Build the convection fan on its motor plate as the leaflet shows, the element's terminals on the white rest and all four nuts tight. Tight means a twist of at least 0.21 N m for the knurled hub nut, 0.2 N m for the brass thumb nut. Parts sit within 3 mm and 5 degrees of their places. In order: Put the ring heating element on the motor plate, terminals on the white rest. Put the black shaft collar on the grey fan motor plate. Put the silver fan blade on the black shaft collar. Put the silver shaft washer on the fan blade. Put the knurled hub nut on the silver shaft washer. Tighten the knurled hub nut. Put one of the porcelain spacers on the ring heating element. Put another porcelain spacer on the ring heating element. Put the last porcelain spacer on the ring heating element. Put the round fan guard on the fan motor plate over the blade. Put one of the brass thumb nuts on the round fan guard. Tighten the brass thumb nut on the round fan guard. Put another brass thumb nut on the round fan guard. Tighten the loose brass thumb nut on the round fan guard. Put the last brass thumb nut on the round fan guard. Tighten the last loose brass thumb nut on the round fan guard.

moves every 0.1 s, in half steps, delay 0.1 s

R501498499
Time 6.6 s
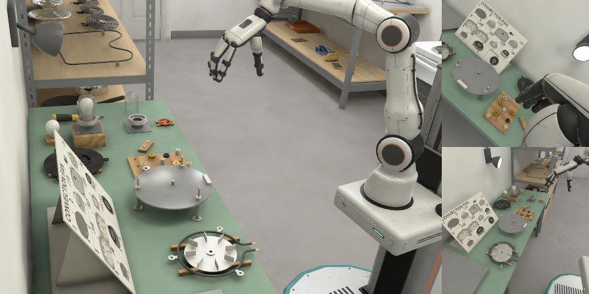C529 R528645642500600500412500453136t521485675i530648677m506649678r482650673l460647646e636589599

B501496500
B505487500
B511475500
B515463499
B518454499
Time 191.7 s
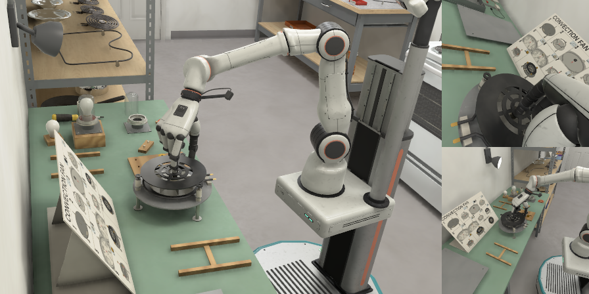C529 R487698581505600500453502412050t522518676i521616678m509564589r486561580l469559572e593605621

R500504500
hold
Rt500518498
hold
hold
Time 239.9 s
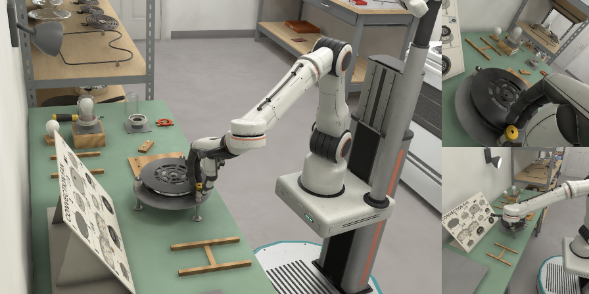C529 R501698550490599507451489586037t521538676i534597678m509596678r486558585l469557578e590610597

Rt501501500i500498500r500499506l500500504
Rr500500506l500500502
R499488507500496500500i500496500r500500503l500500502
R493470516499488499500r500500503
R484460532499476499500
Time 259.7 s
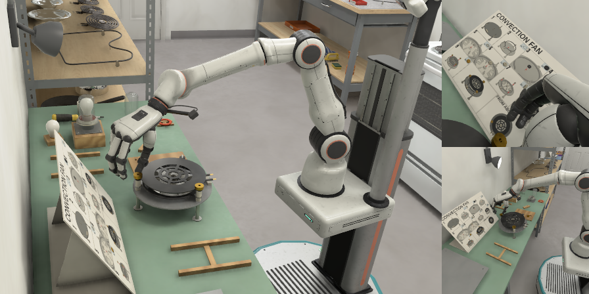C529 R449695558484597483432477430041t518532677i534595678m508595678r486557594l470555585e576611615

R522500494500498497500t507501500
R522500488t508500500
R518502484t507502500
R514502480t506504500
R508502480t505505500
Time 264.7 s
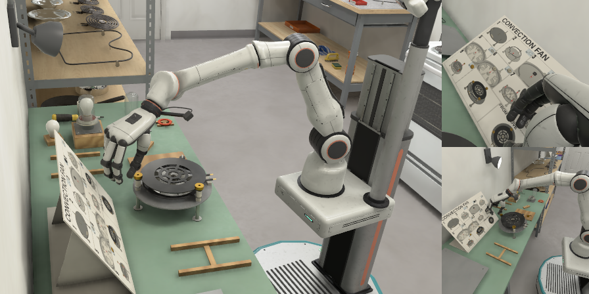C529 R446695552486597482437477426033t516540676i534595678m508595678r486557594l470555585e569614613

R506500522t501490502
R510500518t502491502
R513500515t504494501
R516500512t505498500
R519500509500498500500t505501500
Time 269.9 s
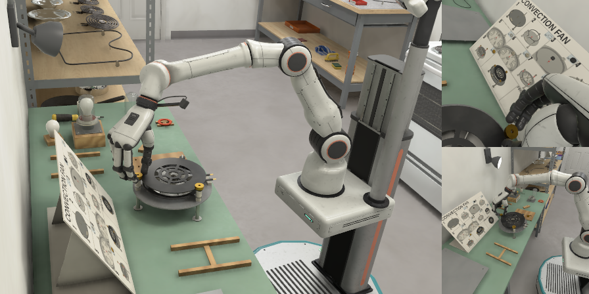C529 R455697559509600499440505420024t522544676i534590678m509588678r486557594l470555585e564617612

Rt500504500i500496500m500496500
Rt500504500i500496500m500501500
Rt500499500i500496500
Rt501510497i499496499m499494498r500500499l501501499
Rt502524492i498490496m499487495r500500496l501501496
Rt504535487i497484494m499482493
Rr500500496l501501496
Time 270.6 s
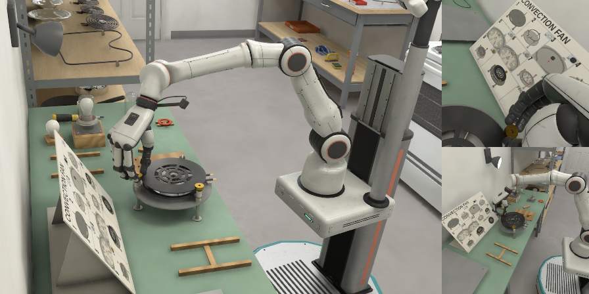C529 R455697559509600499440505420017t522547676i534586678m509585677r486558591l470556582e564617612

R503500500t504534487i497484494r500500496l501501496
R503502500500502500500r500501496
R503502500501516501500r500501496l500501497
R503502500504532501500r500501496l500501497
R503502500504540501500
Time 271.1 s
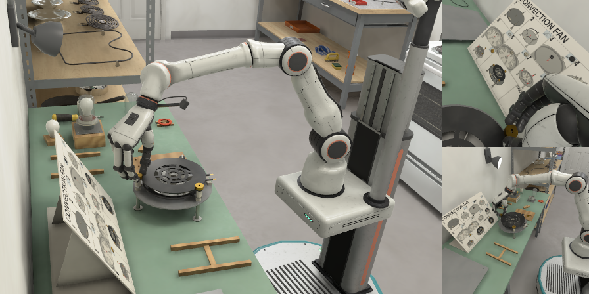C529 R455697559509600499436505423016t521548676i534586677m509585677r486558585l470557577e565616612

R503502500504542501500r500501496l500501497
R503502500504544501500
R503502500506544503500
R503502500506542503500i497485495r499502498l500501499
R503502500506542503500
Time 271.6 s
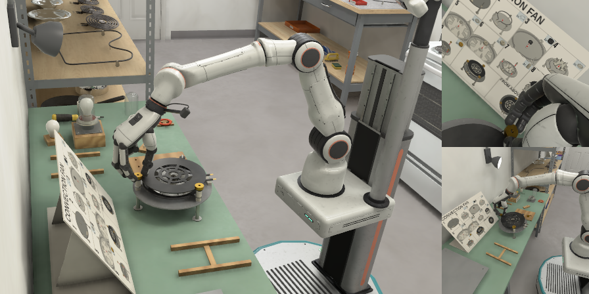C529 R455697559508600499410507457016t520548676i534585677m509585678r486559581l469559573e574612610

R503502500506542503500
R503502500506542503500
R500502500506542503500t509533487m499483492
R500502500504542501500
R501502501506542500500t512533487
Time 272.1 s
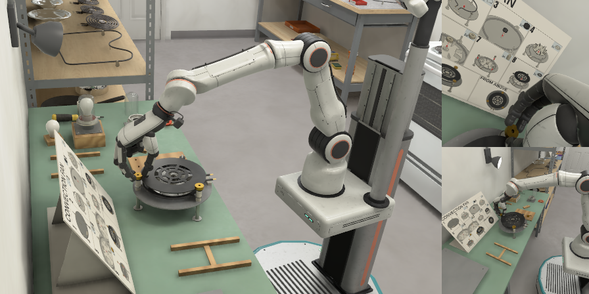C529 R455697559506600499401506491014t516549676i534583677m509585678r485561579l469560573e577611608

R500502503507542501500
R499500501507542501500
R499502501507542501500
R500502503506542503500
R500502503504542501500t513532487
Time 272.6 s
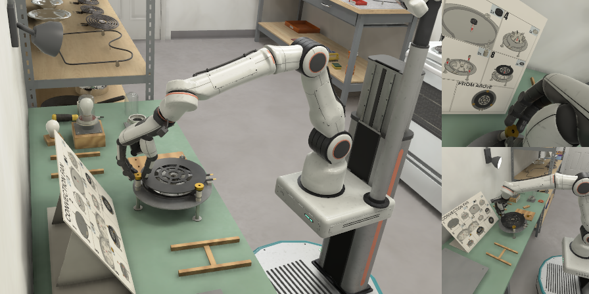C529 R455698558506600501405505530013t517549675i534583677m508585678r485561579l469560573e574614602

R500502503506542500500
R500502503506544500500
R500502503507544501500
R500502503507542501500
R499502504504528501500t514532487i496485494m500482491
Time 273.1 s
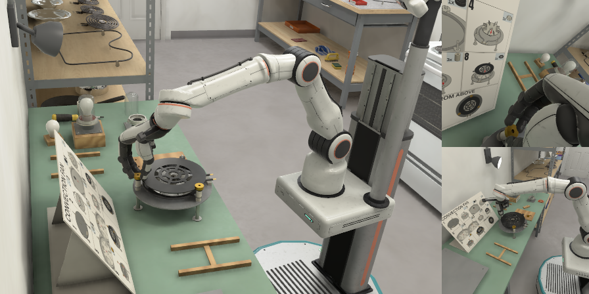C529 R455697558505600502426503567013t518550675i535584677m508585678r485561579l469560573e566621593

hold
hold
hold
R500502503503516500500
R500502503503528500500t515532488
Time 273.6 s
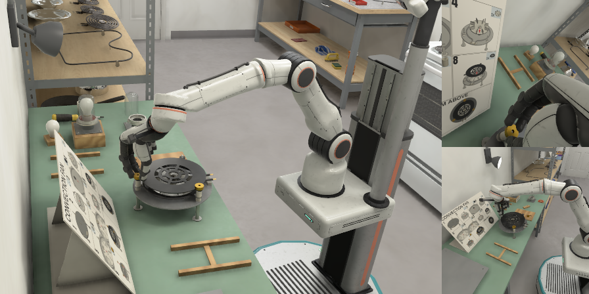C529 R455698558505600502432502573013t518550675i535583677m509586678r485561579l469560573e564623591

R502502504503532500500
R502502504503534500500
R502502504503534500500t516533487i496487495m497479490
R503502506504532498500
R504502507503522497500t518534486i497489496m497479490
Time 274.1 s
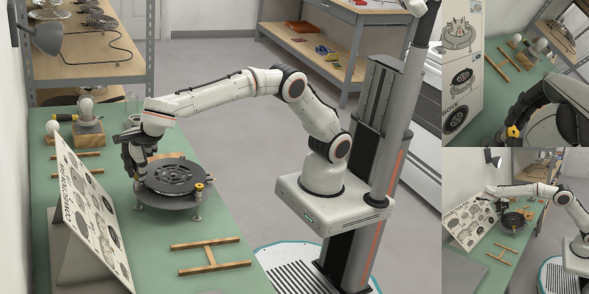C529 R454698558505600504454499589015t517548676i533581676m510588679r485561579l469560573e556632586

R507502507500512497500
hold
hold
R507500507t511518495i499495498m498488495
R507498507500504497500t498500500i499500500m500499500
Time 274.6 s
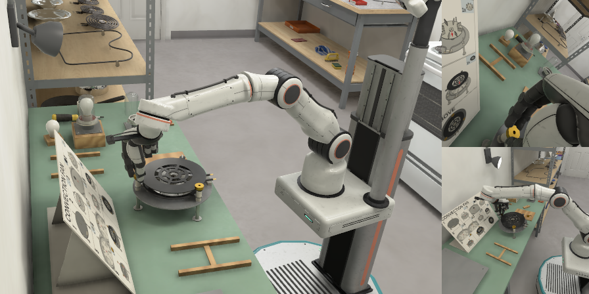C529 R454698558505600504458498591011t528552675i533580676m510588679r485561579l469560573e555633585

R509496508497486497500t489494501i500502500m501501500
R509498508497466497500t489495500i500502500m500503500
R507498507496456499500t492498499i500502500m500503500
R506498506496452499500t495499499i500502500m500504500
R506498506493452499500t494495500i500507501m500503500r500500504l501497503
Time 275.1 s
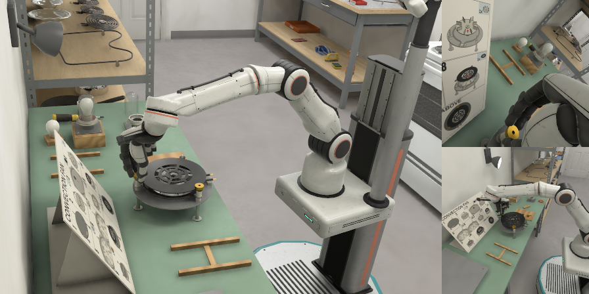C529 R455698558506600504439500579021t523545676i534584677m510591679r485561579l469560573e561626590

R506498506493452499500t496494500i500509501m499501499r500498505l500498504
R504498504494450500500t499494501i500508501r500497510l501497508
R503498503494450500500t501495501i500502501l501499505
R501498501494452500500t502497501i500499500r500500505
R500498503494452500500r500500503l501500502
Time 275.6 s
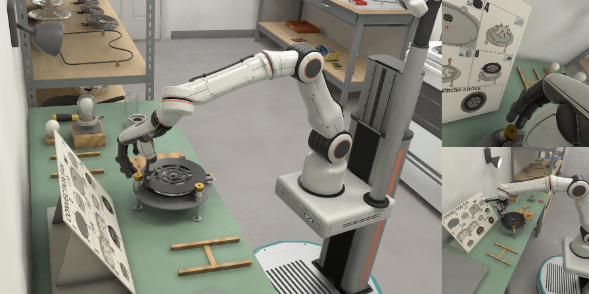C529 R455697558507600502408505540033t519539676i534593678m509593678r486557590l469556580e572615601

R502498504493452502500t502500500r500500503l500500502
R502498504493454502500l500500502
R502498504496472502500t501501500r500500502l500500502
Rt500501500
Rt500502500
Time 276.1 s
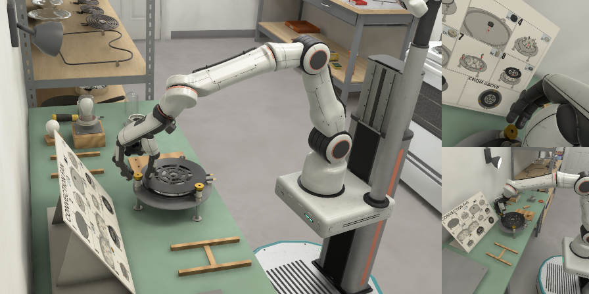C529 R455697559506600501400506505033t522538677i534592678m509593678r486558593l469556583e576612606

Rt500502500l501499501
Rt500503500i500498500m500497500
Rt500505500i500496500m500495500
Rt500505500m500495500
Rt500505500i500496500m500495500
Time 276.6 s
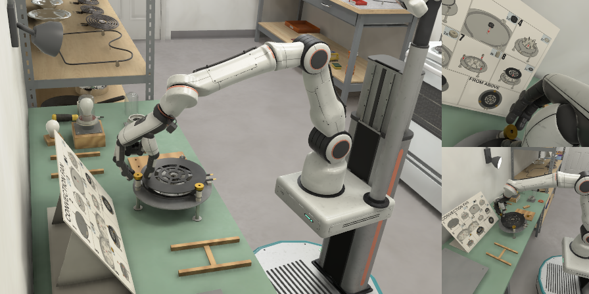C529 R455697559506600501400506505025t522543677i534589678m509589678r486557594l470555584e576612606

Rt500505500i500496500m500495500
Rt500505500i500499500m500495500
Rt500501500m500499500
Rt501514496i499494498m499495497r500500498l500501499
R503500500t502526490i498487495m499488494r500500496l501500496
R503502500t504536485i497482494m499484492r500500496l501501496
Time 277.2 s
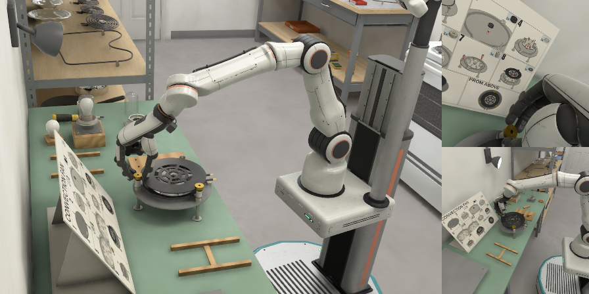C529 R455697559506600501400506505018t522546677i534587678m509585678r486557593l470555584e576612606

R501502501500502500500t504534486r500500496l501501496
R500502500500516500500m499484493r500500496l501501496
R500502500501532501500i497483494r500501496
R500502500504540501500r500501496l500501497
R501502501504542501500r500501496l500501497
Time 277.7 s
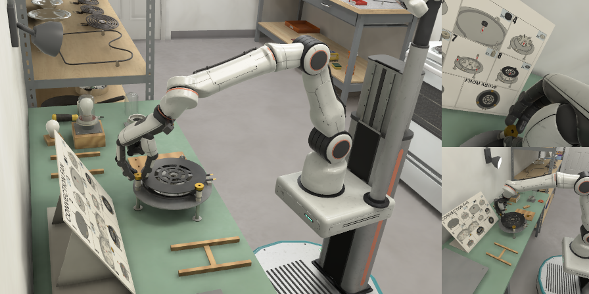C529 R455697558506600500402506517014t519549676i534585677m508584677r486558587l470557578e575612604

R501502501506542500500
R501502501506542500500t511533487m499483492r500501496l500501497
R501502501506540500500
R502502504504542501500t515533487m499481491r499501497l500501498
R500502503504542501500
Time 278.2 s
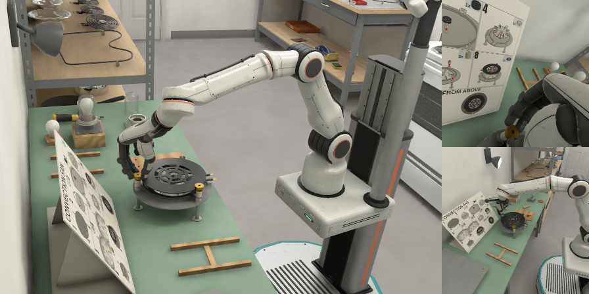C529 R455698558505600501415504552013t513550675i534584677m508585678r486559581l469559573e570617598

R499502499506538500500t516533487i496484494m500486493r499502499
R499502499504526498500
Rt519532487
Rt521532487
hold
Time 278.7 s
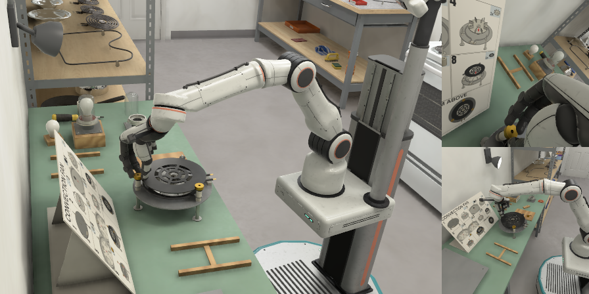C529 R455698558506600503431502572010t512551675i535584677m508582677r485560580l469559572e564622592

R500502500500504500500t522532487i496483493
R500502500501516501500
R500502500501526501500t523533487
R500502500503532500500
R497502500503534500500t525533487i495483493
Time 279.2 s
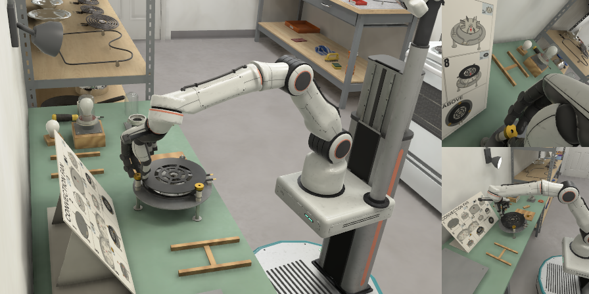C529 R455698558505600503442501582011t511551675i535584677m508582677r485560580l469559572e561626589

R497502500504534501500
R499502501504532501500t528533486i495483493
R500502503503522500500t520534486m500483492
hold
Rt511534486
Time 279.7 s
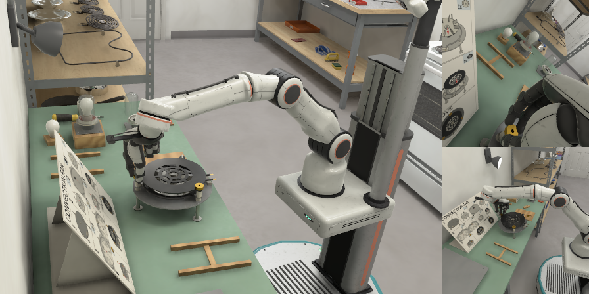C529 R455698558506600504459499591013t525549676i534584677m507583677r485560580l469559572e556633585

hold
R499500504t508526491i496486495m500488495
R499498504t503509498i499495499m500496499
R499496504500500500500t501500500i500501500m500501500
R502496504499482499500t501499500i500501500m500501500
R502498504496462499500t501499500i500502500m500502500
R502496504494454500500t501499500i500503500m500502500
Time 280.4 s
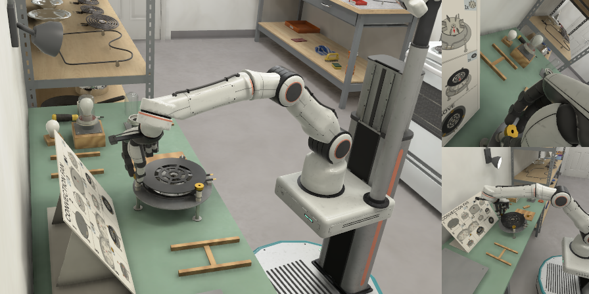C529 R455698558506600504447500585018t525546677i535586677m507585677r485561580l469559572e559628588

R503496503494452500500t500494499i500506500m500506500r500499502l500499502
R503496503494452500500t497494499i500506500m501507500r500498506
R503496503494450500500t494493500i499503501r500498505l501497507
R504496504494452500500t492494501r500498509l501499504
R502498504493452502500t495497501l502497505
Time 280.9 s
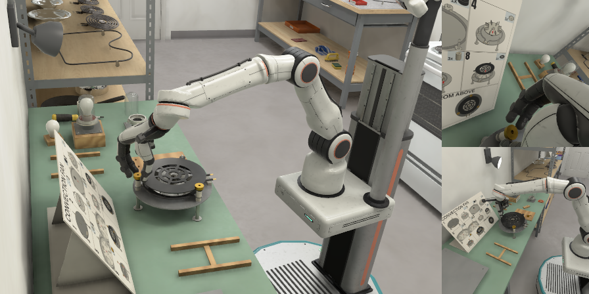C529 R455697558507600503415504552031t522539676i534592678m508592677r486558587l469556578e569617597

R502498504493452502500r500499506l501498504
R503498503494450500500t498500501l501498504
R503498503493450499500t499501500m501500501r500500502
R502498504493454499500l500501502
R500498506496472502500t500501500r500500501
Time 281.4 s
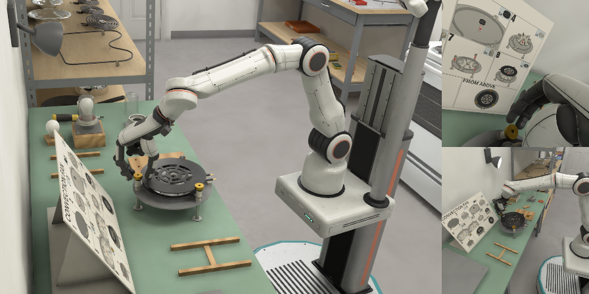C529 R455697558507600502401507513032t520539677i534592678m509593678r486557593l470554583e575613604

R500496503t501501500l500501502
hold
Rt502501500
Rt501504500i500496500m500496500
Rt501506500i500494500m500494500
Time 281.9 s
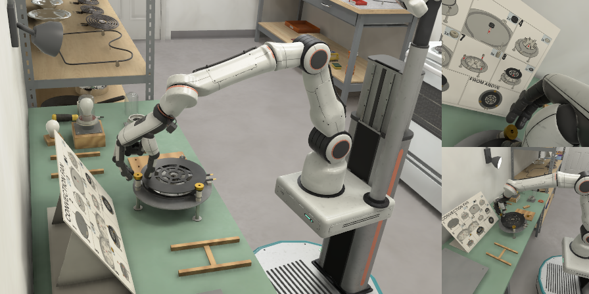C529 R455697559506600501400506505029t521541677i534591678m509592678r486557594l469555585e576612606

Ri500494500m500494500
Rt500505500i500494500m500494500
Rt500501499i500498499m500498499
Rt501513496i499493498m499493497r500501498l501500498
Rt502526491i498487495m499488494r500500496l501501496
Rt503536486i497482493m499483492r500500496
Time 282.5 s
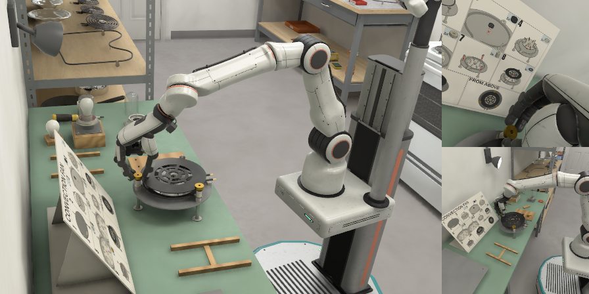C529 R455697559506600501400506505018t522546676i534585678m509585678r486557593l470555584e576612606

Rt503534487r500500496l501501496
R501498501t503534487r500500496l501501496
Ri496483494r500501496
R501500501r500501496l500501497
R501500501499502499500r500501496l500501497
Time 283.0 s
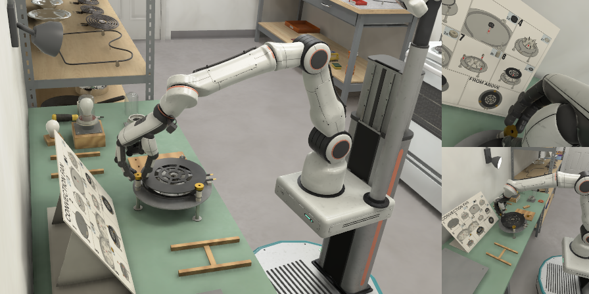C529 R455697559506600501400506506015t522548676i534584678m509584677r486557586l470557578e576612606

R501500501500516500500
R501502501501532501500r500501496l500501497
R503502500504538501500
R501502501506540500500
R501502501506540500500t507533487r499502499l500501499
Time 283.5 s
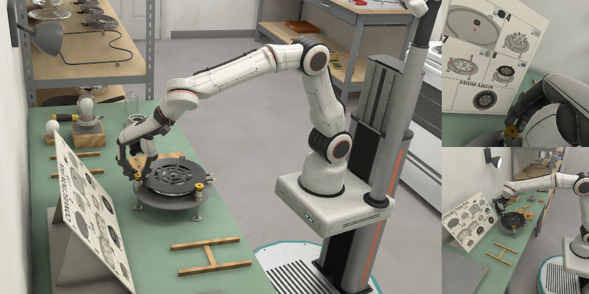C529 R455697558506600500403505525014t519548676i534584678m509584677r486558581l469559573e575613603

R501502501504540501500
R503502503506540500500t511533487m499483492r499502499
R502502504506542500500
R502502504506542500500t515532488r500501499
R503500506506540500500
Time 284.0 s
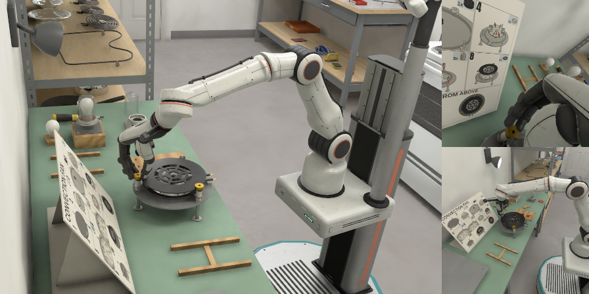C529 R455698558505600501419503559012t512550675i534581677m509586678r485560580l469560572e569618596

R503500506504526498500t520532488m498480491
R504500507501512499500
Rt523532488
Rt524533488
R504500507501506499500
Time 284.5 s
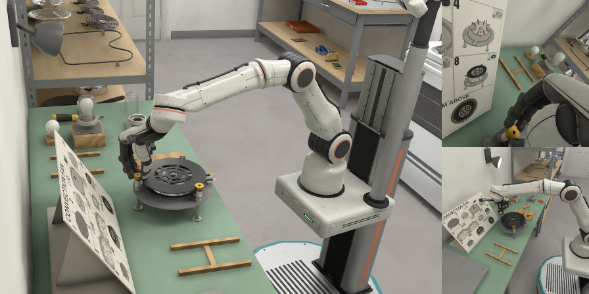C529 R455698558505600502430502572011t510550674i535580677m508587678r486561579l469560572e565622592

R504500507501516499500t525533487i496487494
R504500507503528500500
R504500507503534500500t527533487i495486494m499479490
R503502506503536500500
R504502507503538500500
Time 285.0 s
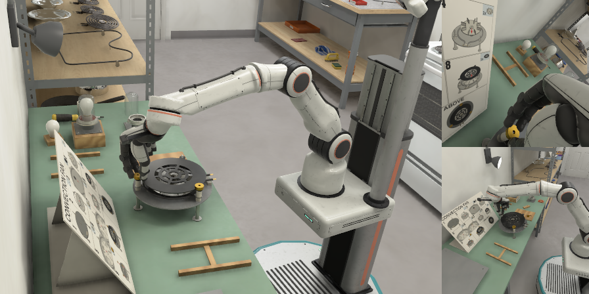C529 R455698557505600503441501581012t511550675i535580677m508587678r486561579l469560572e561626589

R504500507504536498500
R506502508503524497500
R509502508t504532487i497487495m499480491
Rt490519492i498488496m499482493
hold
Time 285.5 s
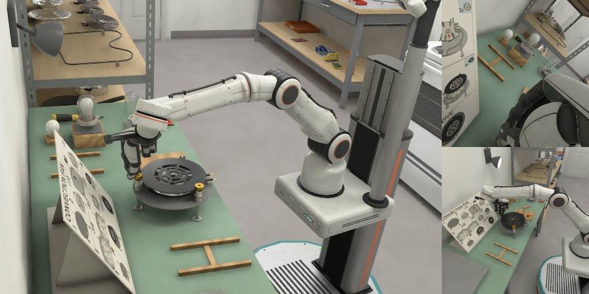C529 R453698559505600504459498591000t536565671i532579676m509581677r486561579l469560572e555633585

Rt494516493
R514498497t493507497i499492497m500492495r500499502l501499502
R514496497499498499500t490489503i501504500m501503499r500498505l501497507
R514496497497478497500t488477505i501512501m501510501r500497511l501498507
R514496497496456496500t487473506i501512501m501511501r500498507l500498505
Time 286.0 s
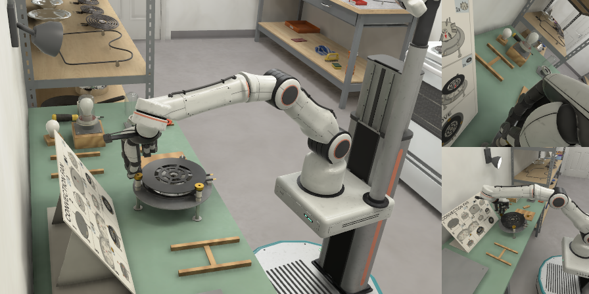C529 R453698559505600504459498591000t538565671i533581677m508582677r486559582l469558575e555633585

R514496497494446497500t484468507l500500502
R517504497494444497500t482467506r500500503l500500502
R510504501494444500500t482482501l501500502
R503500503493446499500t492498500r500500503l500500502
R502500504493444499500t497506500m500499500r500500503l500500502
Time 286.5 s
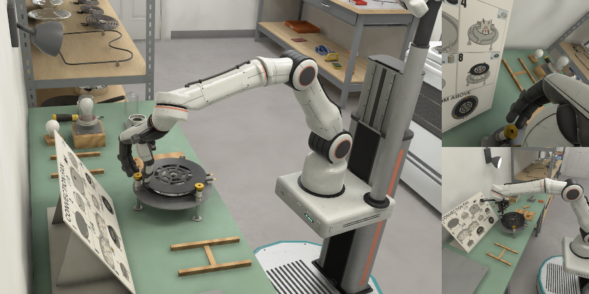C529 R455697558506600503423503563040t520531677i534592678m509593678r486557591l469557581e567620594

R502498504492444500500t502509500l500499502
R503498503492444500500t503508500
R502498504492444500500t503506500l501499501
R502498504493444502500t503505499
R503498506493446502500
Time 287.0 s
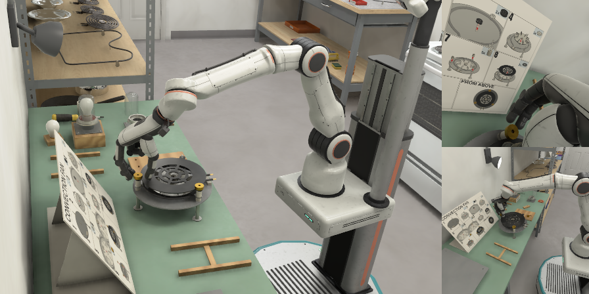C529 R455697558507600501402507516031t519540677i534592678m509592678r486557594l469556584e575613604

R502498504493448499500
R500498506493448499500t501500500
R500496506492448500500t500498500
R500496506492448500500t500498501
R499496504493446499500
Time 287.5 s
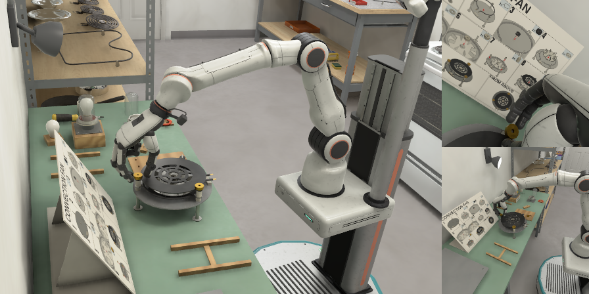C529 R455698559508600501406508466028t521542676i534592678m509592678r486557594l470556584e575612609

R499498501491446497500
R500498503490444499500
R500498503490446499500
R500498503493464499500
hold
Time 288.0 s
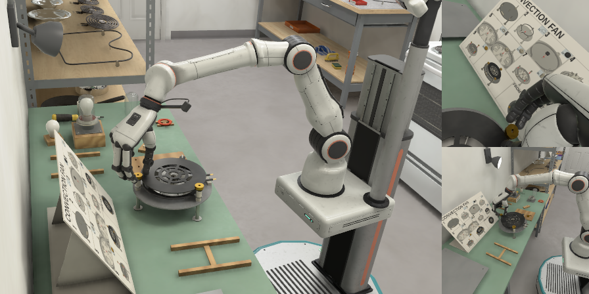C529 R455697559508600500435505424030t522541677i534592678m509592678r486557594l470556584e566616612

R501498501
hold
Rt500503499i500499500m500499500
Rt500506499i500495500m500496500
Rt500506500m500496500
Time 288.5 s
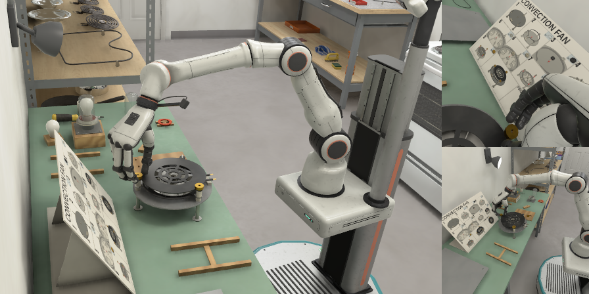C529 R455697559509600499440504420026t522544676i534591678m509591678r486557594l470556584e564617612

Rt500503500i500495500m500495500
Rt500499500i500498500m500495500
Rt500498500i499500500m500499500
Rt501511497i499495498m499496498r500500498l500500499
Rt502524492i498488496m499490495r500500496l501501496
Rt503529490i498485495m499487494r500500496
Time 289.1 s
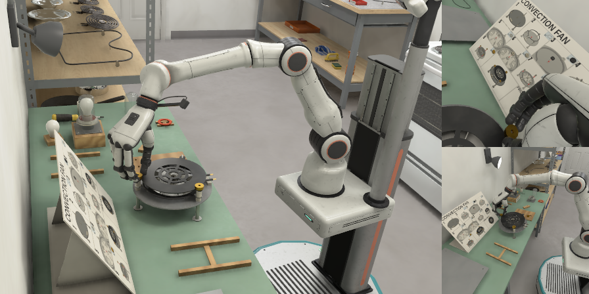C529 R455697559509600499440504420018t522547676i533587678m509586678r486557593l470556584e564617612

Rt502523492i498488496m499490495r500500496l501501496
R501498501t503525491i498486495m499488495r500500496l501501497
Rt504529490i497485495m499487495r500500496l500501497
R501500501t504532488i497483494m500486494r500501496l500501497
R501500501503514500500r500501496l500501497
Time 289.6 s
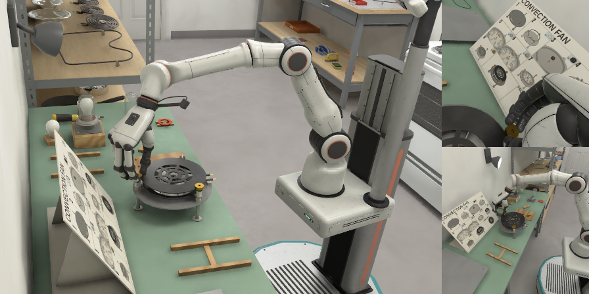C529 R455697559509600499440504420015t521549676i534586678m508585677r486557587l470558577e565617612

R501502501504532501500r500501496l500501497
R503500500504540501500r499501496l500501497
R501500501504542501500
R501502501504542501500t509530488i497485495r499502498l500501498
R501500501506542503500r500502498
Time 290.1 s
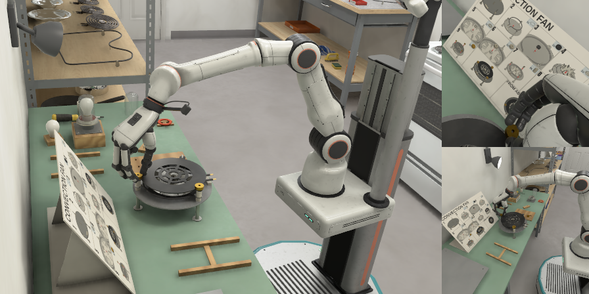C529 R455697559509600498417506445016t516549675i534584677m510587677r486559581l469559573e572613611

R501500501506542503500t512532488m498483493
R501500501506542503500m498482492r500502499
R500500500506544503500t513532488
R500500500506542503500i496485494m500486493
R500500500507542501500t515532487m500487494
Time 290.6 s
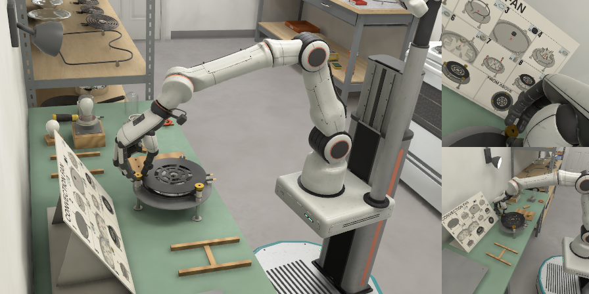C529 R455698559507600498402506482013t516550675i535584677m508584677r486561579l469560572e577611609

R500500500507542501500
R500500503507544501500
R500500503506544500500t517532487i496487495m500484493
R499500504506544500500
R500500506507544501500
